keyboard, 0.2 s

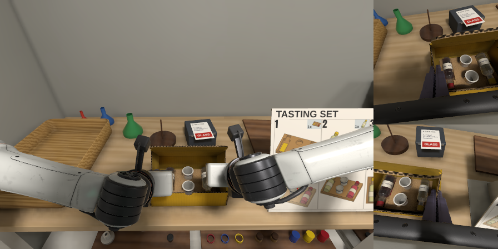R 107 405 345, -1 74 67, 100 1 0, 2. L -96 406 343, -1 67 74, 100 -1 2, 2. Base. Camera 500, 0 56 83, 100 0 0

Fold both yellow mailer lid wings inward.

L> f1 z14
